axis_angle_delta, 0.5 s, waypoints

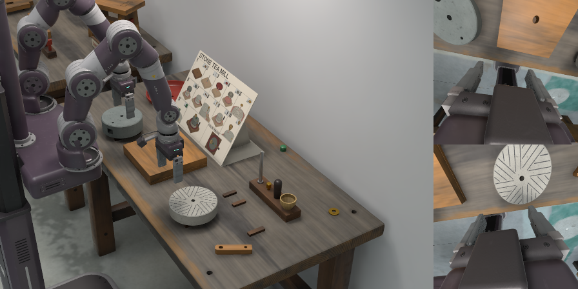R 324 -256 166, 0 0 -100, 0 -100 0, 94. L 335 96 220, 0 0 -100, 0 -100 0, 94. Base. Camera -472 -1775 1395, 45 70 -55, 84 -54 0

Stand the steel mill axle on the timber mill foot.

right position: 0.1 0.0 -0.1; rotation: 0.17 0.95 0.26 0.1
left position: 0.3 -0.1 -0.1; rotation: 0.31 0.94 0.13 0.1
base: 7.6 -8.0 12.1
